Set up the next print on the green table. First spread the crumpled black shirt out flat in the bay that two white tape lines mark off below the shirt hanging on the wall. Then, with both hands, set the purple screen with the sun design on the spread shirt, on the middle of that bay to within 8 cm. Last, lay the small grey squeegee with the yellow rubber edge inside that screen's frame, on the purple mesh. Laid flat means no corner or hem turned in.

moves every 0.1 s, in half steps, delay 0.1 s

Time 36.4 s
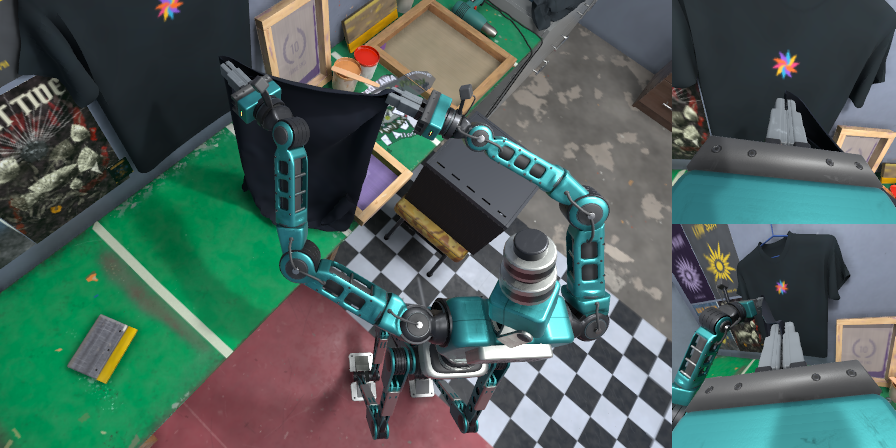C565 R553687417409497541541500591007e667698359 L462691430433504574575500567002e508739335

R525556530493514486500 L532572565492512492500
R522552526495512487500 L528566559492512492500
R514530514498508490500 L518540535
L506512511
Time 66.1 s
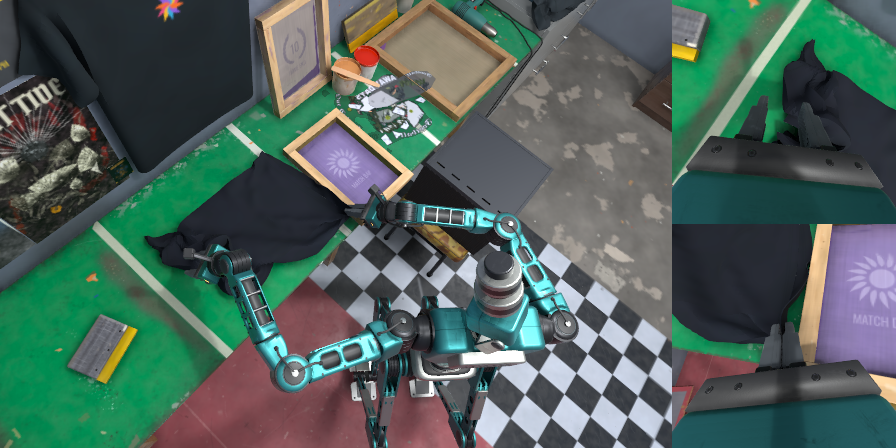C565 R549814405432567531542501591006e659775378 L441799346444581518531500595044e507768272

L519500491497500492500
hold
L500500500
hold
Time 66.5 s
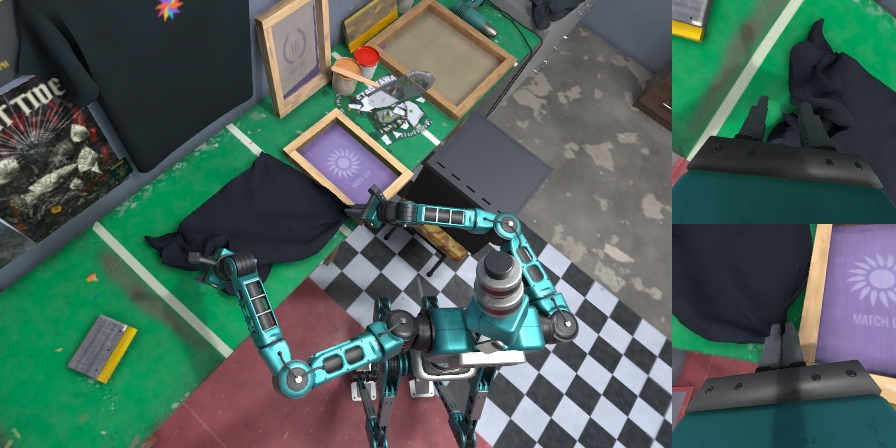C565 R549814405432567531542501591006e659775378 L443799344447583517531500595044e507767272

L502510505
L511544526500504500500
L513578542500508500500
L497594540501508498500
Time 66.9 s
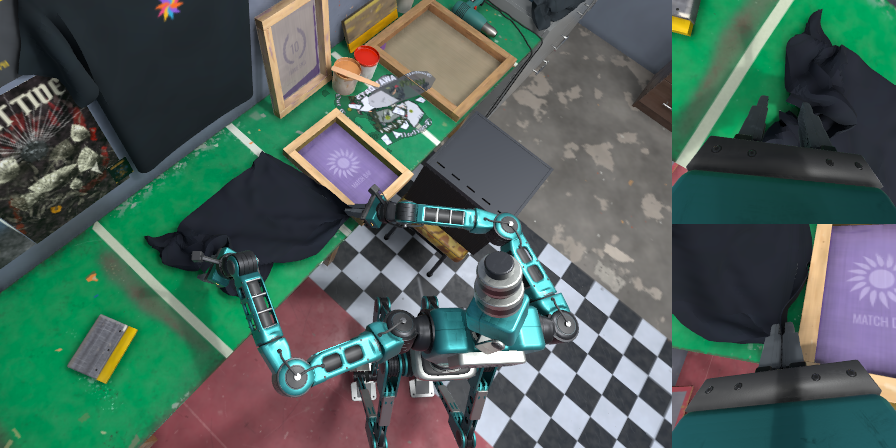C565 R549814405432567531542501591006e659775378 L445806348447583518533500595044e507768272

L481592525
L485574511e490516520
L494550504
L499524502
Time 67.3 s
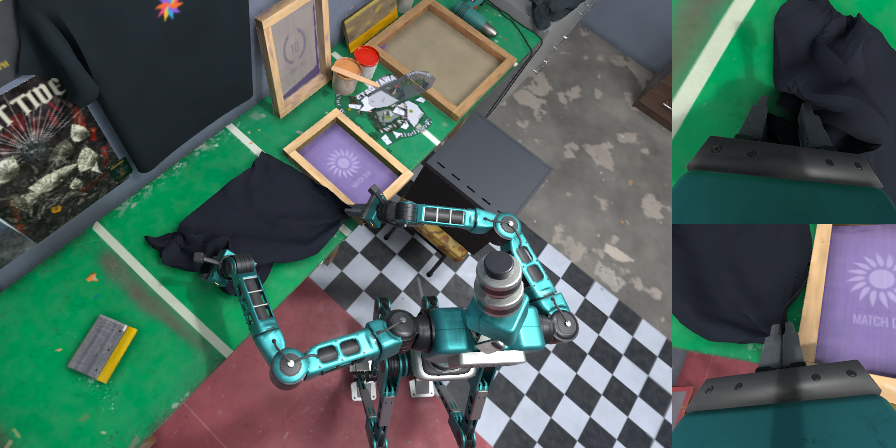C565 R549814405432567531542501591006e659775378 L442825353448583520535499594044e504771278

hold
hold
L501500498500500500460
L500502500500500500460
L500502500500500500460
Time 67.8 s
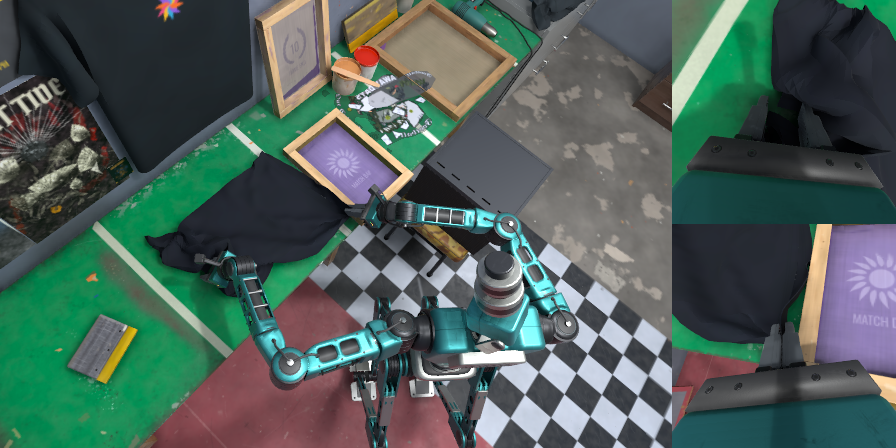C565 R549814405432567531542501591006e659775378 L442826353448583520535499594041e504771277

L500500500498500499460
hold
hold
hold
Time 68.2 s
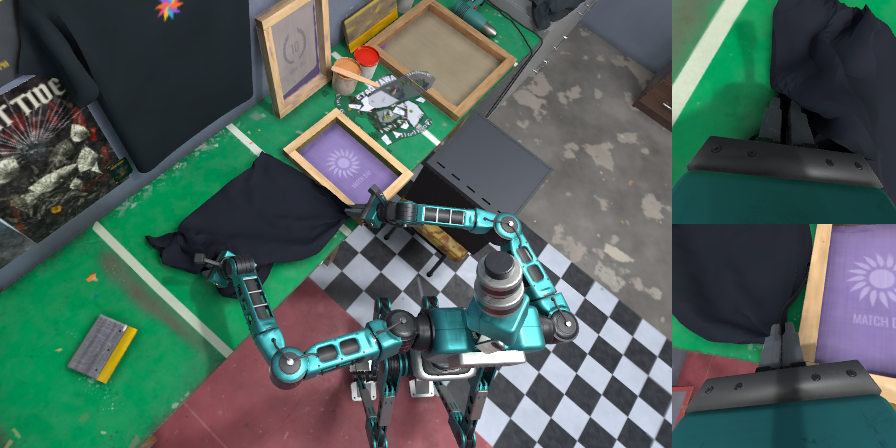C565 R549814405432567531542501591006e659775378 L442826353448583519535500594011e504771278

hold
hold
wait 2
L492458494
L484416487502496501500
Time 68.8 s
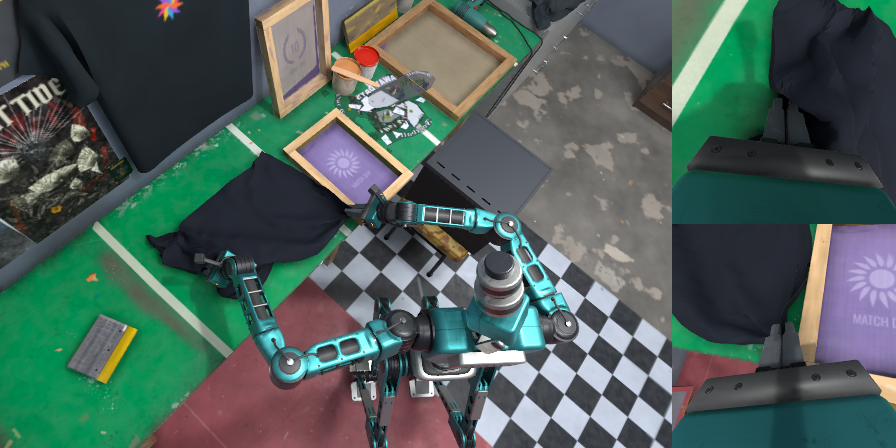C565 R549814405432567531542501591006e659775378 L442825353448584519535500594007e504770277

L479404478502494501500
L472414473499494502500
L457432458498490499500
L443452444500486500500
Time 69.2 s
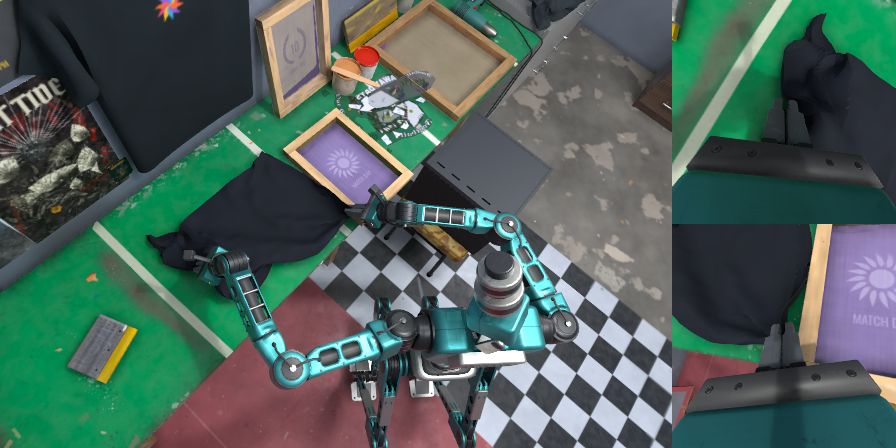C565 R549814405432567531542501591006e659775378 L437807349447583518532500595007e505769277

L433480438499486502500e498506506
L430506434499484502500
R499502497 L435532438500486500500
R498502495 L441552443499488502500
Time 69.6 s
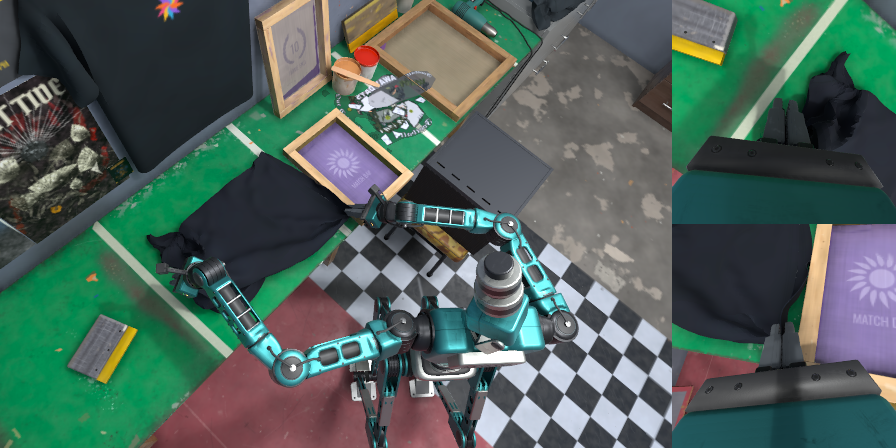C565 R549814405432567531542501591006e659776378 L421803334446583511520500598007e504770279

R498504495 L452568454499490502500
R497504492501498498500 L461576464500492500500
R496504490503496499500 L472576473500494500500
R496504490 L482568482499496502530
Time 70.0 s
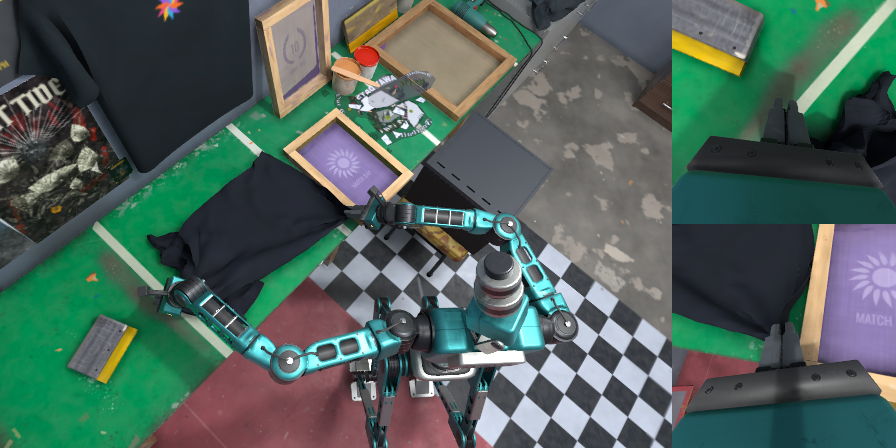C565 R549814404432567531542501591006e659776378 L412816325445583508514500599008e503772280

R499502493500498500500 L493540491
hold
L501500498
hold
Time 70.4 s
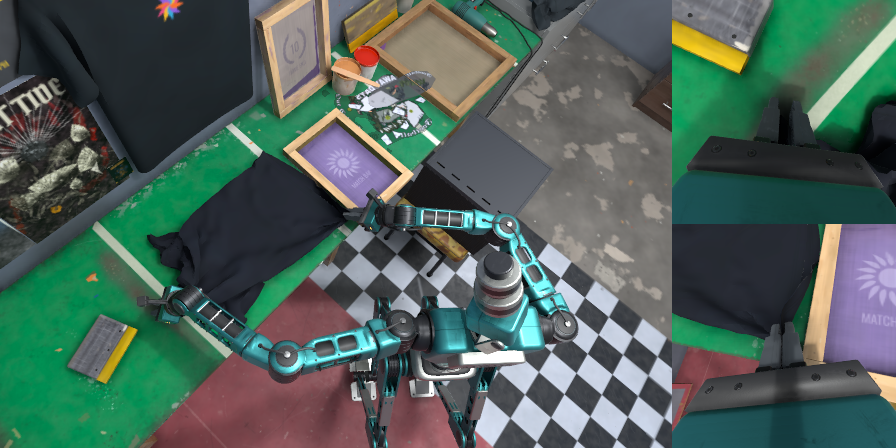C565 R548815402432567530540500592006e659776378 L409826323445583507512500599027e503773281

hold
L500494500
L504466502
L509436499e505494487
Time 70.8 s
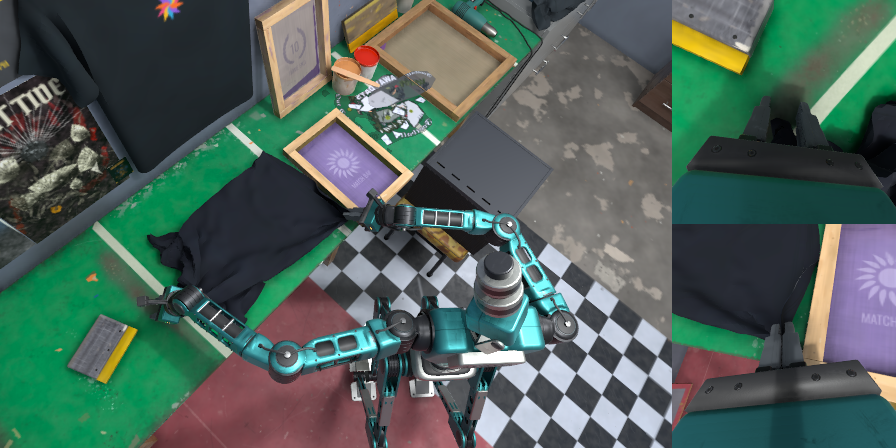C565 R548815402432567530540500592006e659776378 L409825323445583507512500599038e503773281

L512422498e505496487
L511422500
L509422499
L509428499
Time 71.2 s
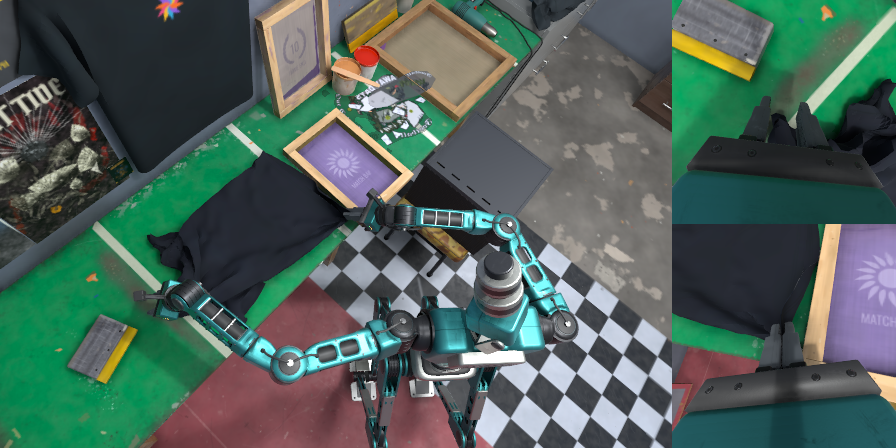C565 R548815402432567530540500592006e659776378 L412807322445583507512500599038e504771279

L504458500
hold
hold
L500500500
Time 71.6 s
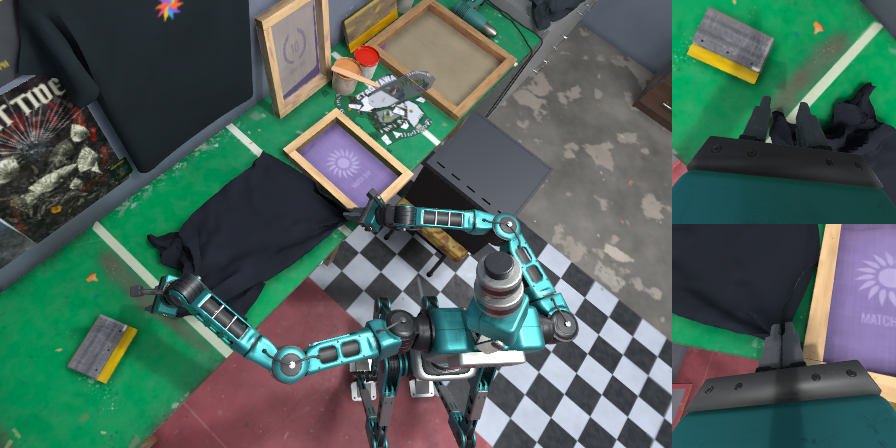C565 R548815402432567530540500592006e659776378 L413799322445583507512500599038e504770280

L501500507500500500504
L505510545502508505500
L510522586502516510500
L513526605502518512500
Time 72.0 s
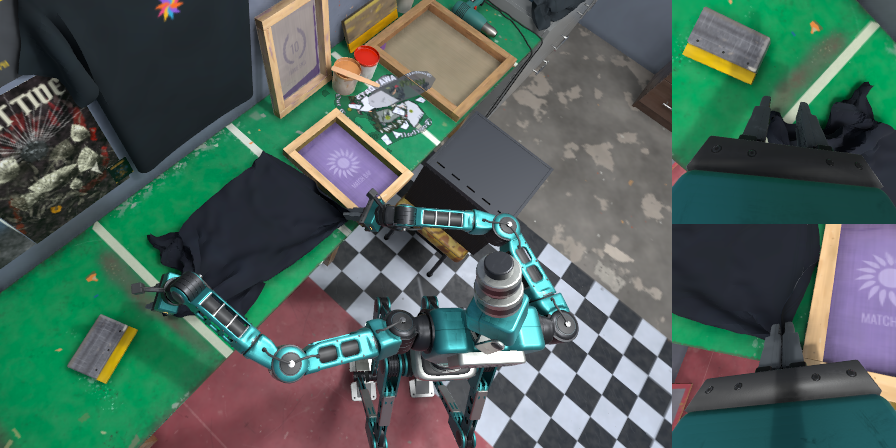C565 R548815402432567530540500592006e659776378 L414801329443581510516500599042e503770282

L513528605504518512500
L510534602504518510500
L502544594502516510500
L489564569501512507500
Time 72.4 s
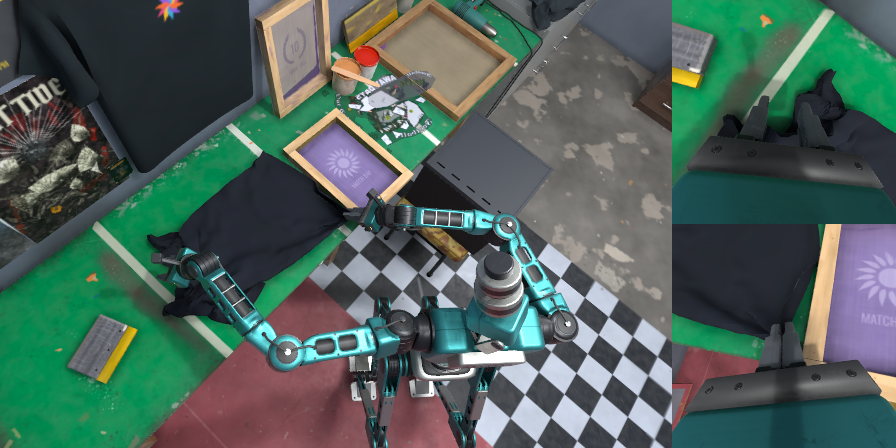C565 R548815402432567530540500592006e659776378 L416808352438576520529499596042e501774290

L479580539
L485570515
R500500500 L492552503
L497526497
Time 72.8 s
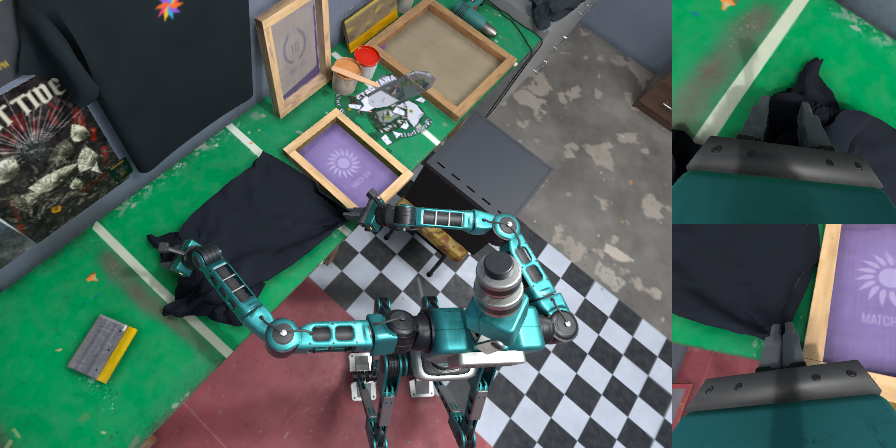C565 R548815402432567530540500592006e659776378 L413822360437575522533500594042e500777296

hold
hold
L500502500500500500490
L500502500500500500490
L500500500500500500490
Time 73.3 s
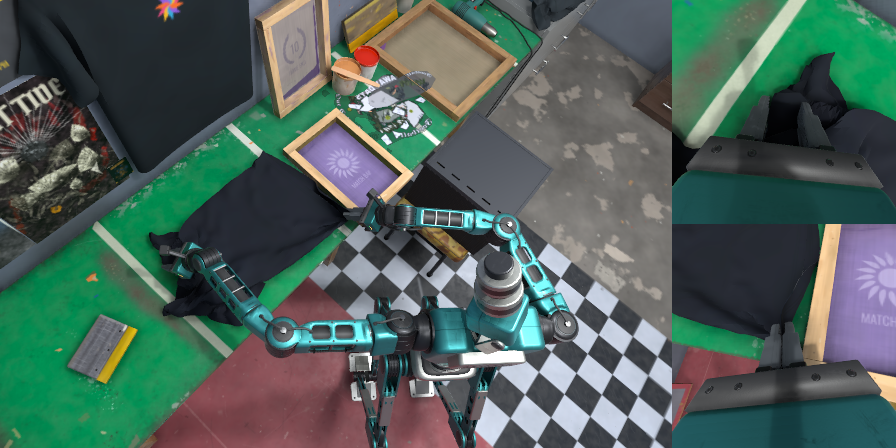C565 R548815402432567530540500592006e659776378 L413825360437574522533499594041e500777297

hold
L500500500500500500490
L500500500500500500490
L500500500500500500490
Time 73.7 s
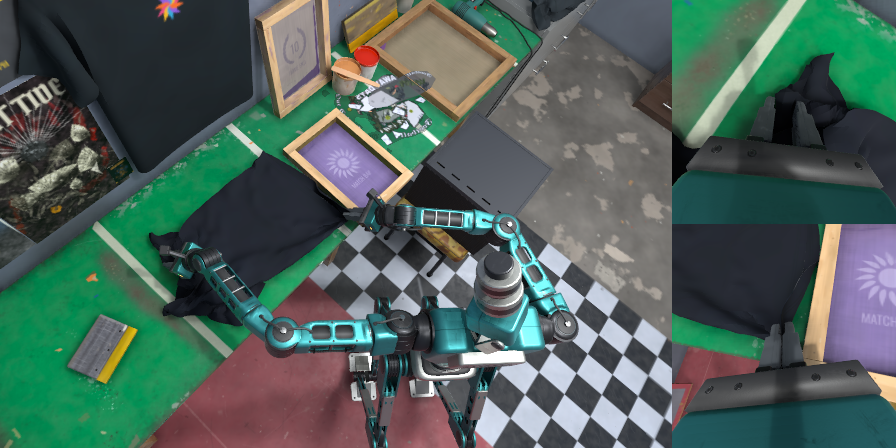C565 R548815402432567530540500592006e659776378 L413825360437574522533499594023e500777297

L500500500500500500490
L500500500500500500493
L500500500500500500494
hold
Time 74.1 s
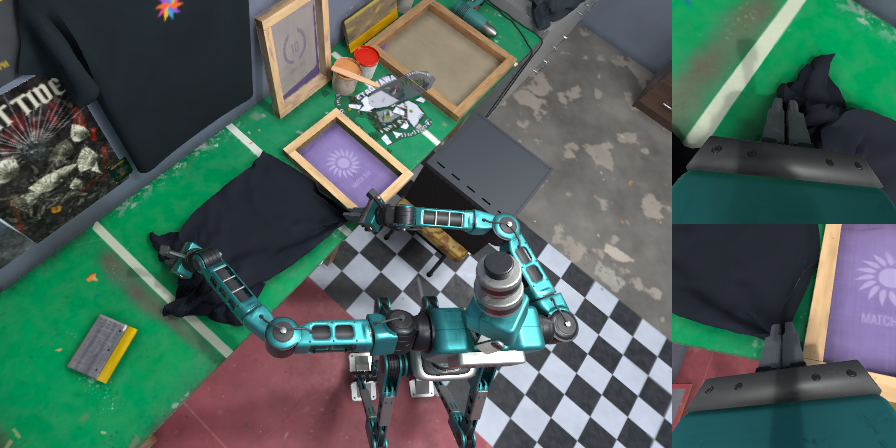C565 R548815402432567530540500592006e659776378 L413825360437574523533499594005e500777296

hold
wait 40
L487464495
L473432487499498502500
L456430480501494509500
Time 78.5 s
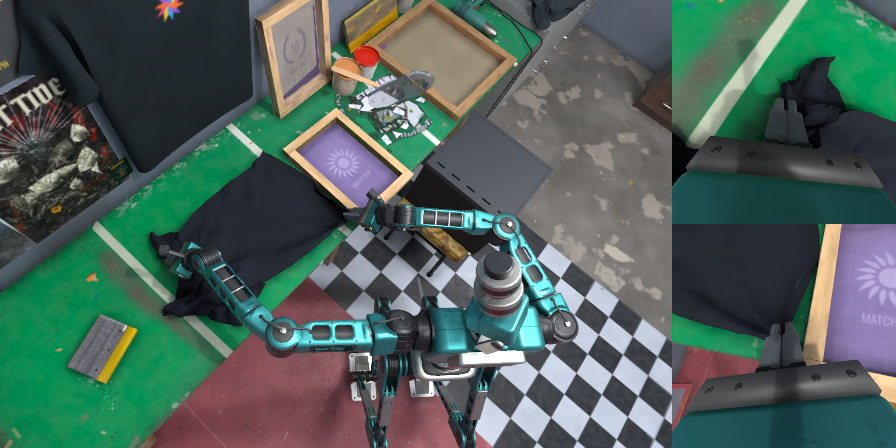C565 R548815402432567530540500592006e659776378 L412822360437574523533499594004e500777297

L442448474504492517500
L432480470508492523500
L431506469507492529500
L439528475507494531500
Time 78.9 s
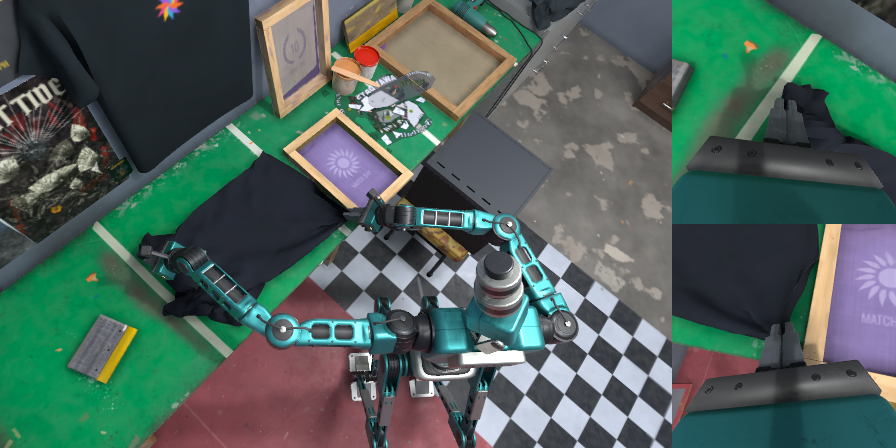C565 R548815402432567530540500592006e659776378 L398812353426564521528500596004e500779302

L452540480509494532500
L466548484507496529500
L479552489506498526533
L491534496
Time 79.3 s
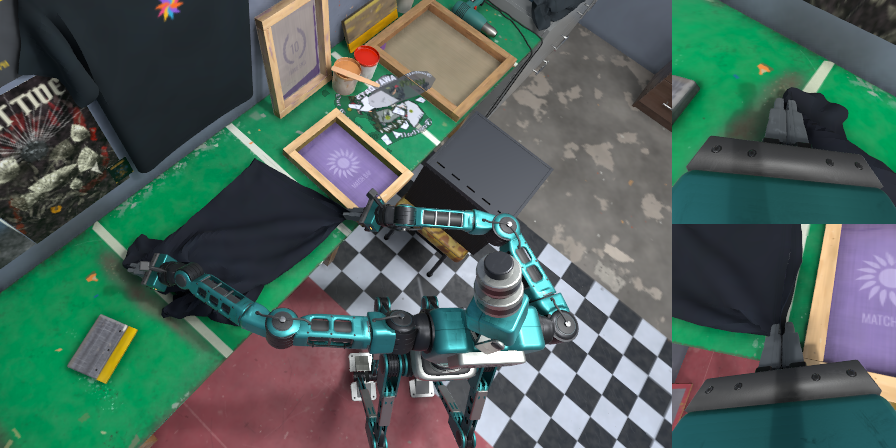C565 R548815402432567530540500592006e659776378 L388821349413545522524500597005e500783304

L497512501
L500502500
L500502500500500500500
hold
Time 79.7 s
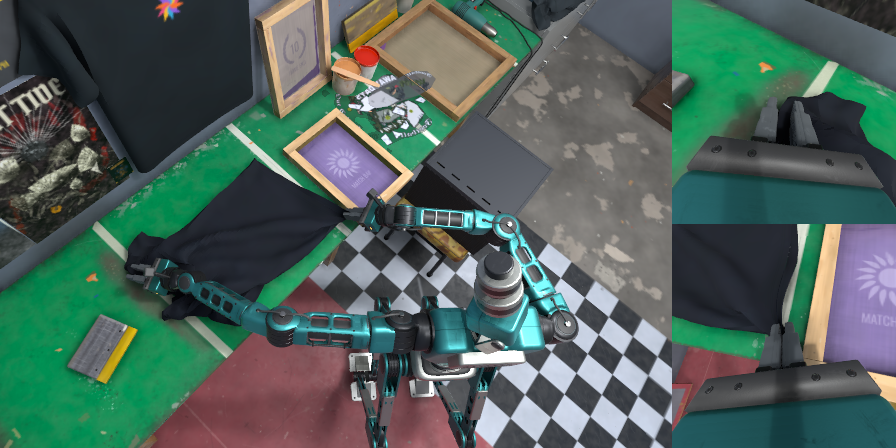C565 R548815402432567530540500592006e659776378 L388824349412541522524500597026e500783305

hold
hold
L502494501
L510458498
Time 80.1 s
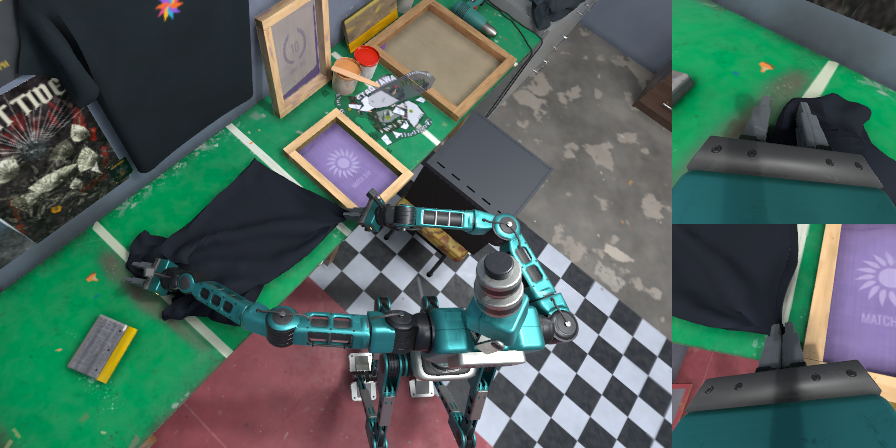C565 R548815402432567530540500592006e659776378 L388824349412541522524500597037e500783305

L519416495
L525394493e504460439
L524398495
L515436495
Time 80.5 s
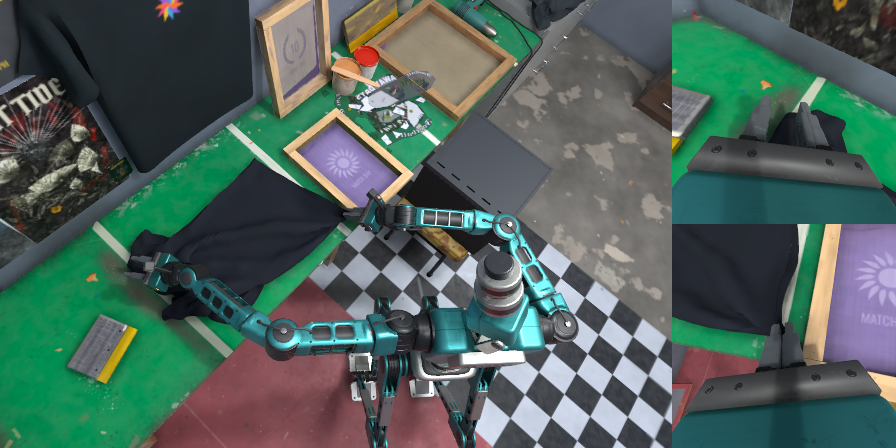C565 R548815402432567530540500592006e659776378 L393803348411541522524500597037e500775292

hold
L499500502
hold
hold
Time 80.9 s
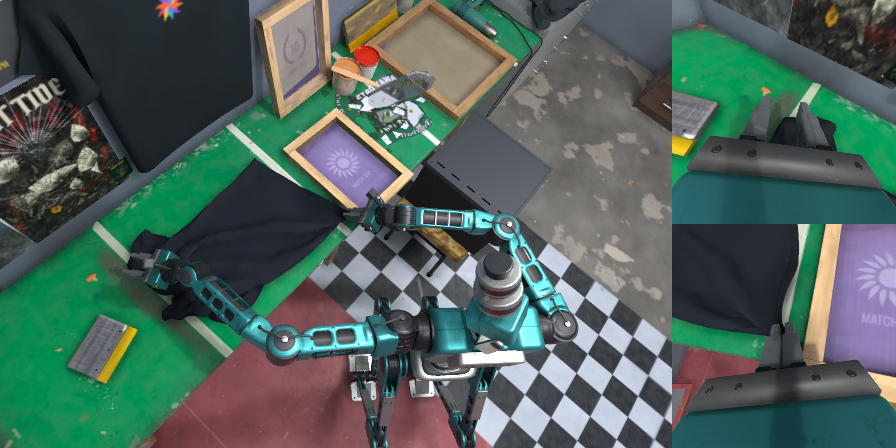C565 R548815402432567530540500592006e659776378 L393800348412541522524500597037e501774291

hold
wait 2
L541504485501490492504
L582508469502480484500
L599504461502478479500
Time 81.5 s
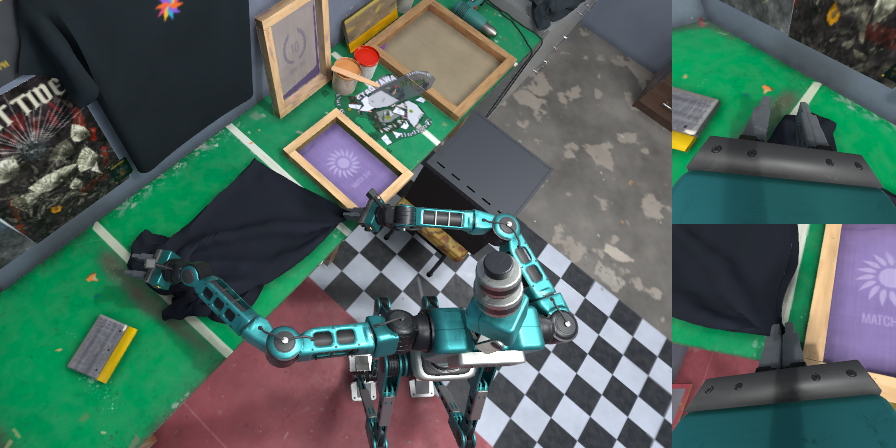C565 R548815402432567530540500592006e659776378 L397801347412543520521499598037e501772288

L600508463503478477500
L600510463503476477500
L600508463500476478500
L600508463500476478500e520486463
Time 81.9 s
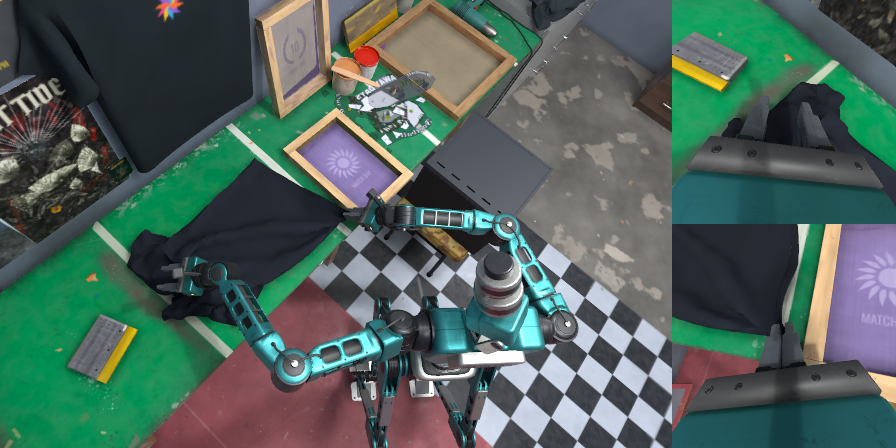C565 R548815402432567530540500592006e659776378 L421803337418558504501495600041e507763273

L600508463501476477500
L600508463501476477500
L601508464503476477500
L601510464503476477500
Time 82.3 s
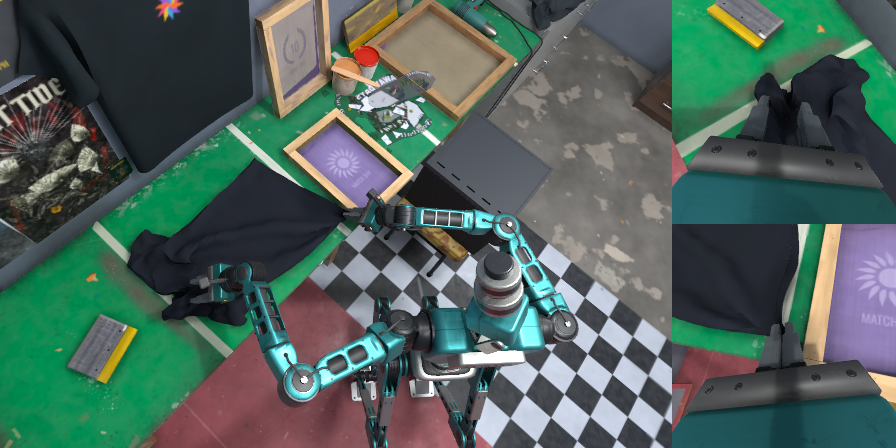C565 R548815402432567530540500592006e659776378 L441804330428569492485496599041e511761267

L601512464501478477500
L595524464501478477500e516500476
L580542464502478479500e514506478
L539568473501486487500e505510489
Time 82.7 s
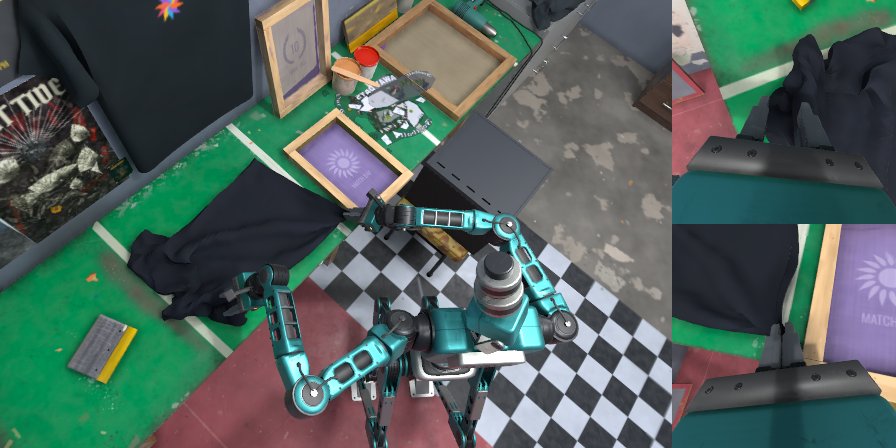C565 R548815402432567530540500592006e659776378 L462807321442579482468498595041e515760261

L501582483
L490574492
L497550497499500497500
L500524500
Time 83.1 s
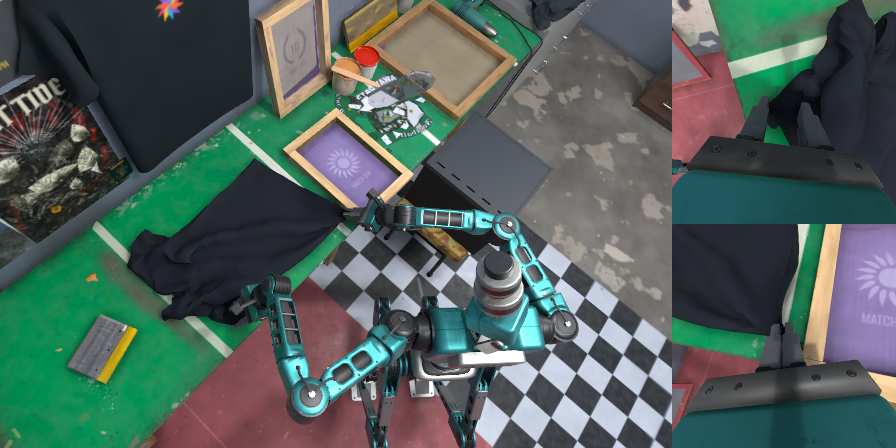C565 R548815402432567530540500592006e659776378 L466824317447582479462500593042e515761260

L499508502
hold
L500500500500500500490
L500500500500500500490
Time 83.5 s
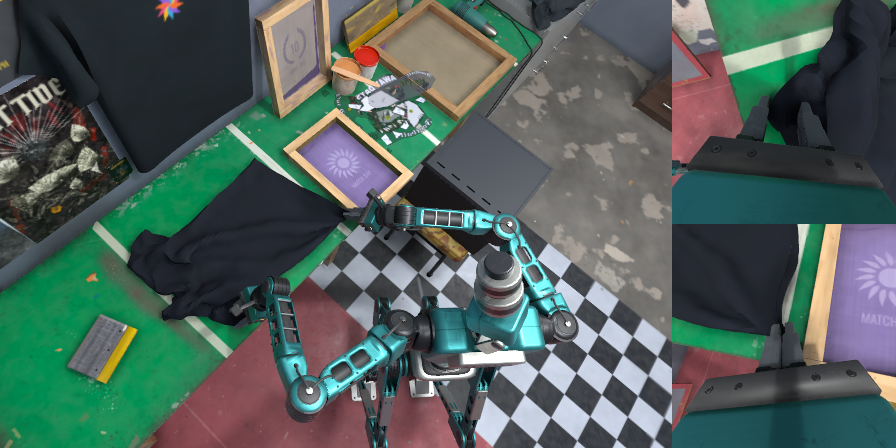C565 R548815402432567530540500592006e659776378 L466826317448583479462500593041e515762261

L500500500500500500490
L500500500500500500490
L500500500500500500490
L500500500500500500490
